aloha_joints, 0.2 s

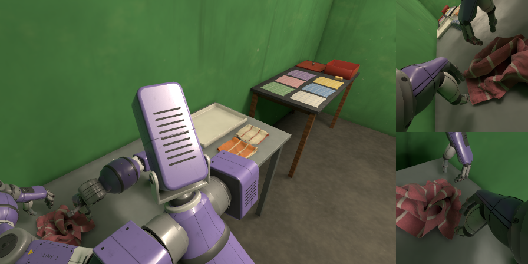R joints 110 1 -87 96 43 -95 91, 497 133 900, 0 0 -100, 100 1 0, 39, tips 15 20 124, 21 74 125, 4 74 125, -12 74 122. L joints 110 35 -73 43 113 -82 -90, 643 235 901, 14 -1 -99, 3 100 0, 39, tips 15 -20 124, 21 -74 125, 4 -73 125, -12 -74 122. Torso joints 374. Base. Camera -194 310 1702, 52 -65 -56, -76 -65 5
[1.923, 0.605, -1.276, 0.751, 1.973, -1.425, -1.570, 0.40, 0.015, -0.020, 0.124, 0.021, -0.074, 0.125, 0.004, -0.073, 0.125, -0.012, -0.074, 0.122, 1.927, 0.026, -1.524, 1.676, 0.755, -1.659, 1.585, 0.40, 0.015, 0.020, 0.124, 0.021, 0.074, 0.125, 0.004, 0.074, 0.125, -0.012, 0.074, 0.122, 0.374, 0.000, 0.000, 0.000]

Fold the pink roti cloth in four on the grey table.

[1.895, 0.588, -1.271, 0.724, 1.965, -1.404, -1.596, 0.40, 0.015, -0.019, 0.124, 0.021, -0.074, 0.125, 0.004, -0.073, 0.125, -0.013, -0.074, 0.122, 1.899, 0.023, -1.550, 1.661, 0.725, -1.633, 1.595, 0.40, 0.015, 0.020, 0.124, 0.021, 0.074, 0.125, 0.004, 0.074, 0.125, -0.012, 0.075, 0.122, 0.374, 0.000, 0.000, 0.000]
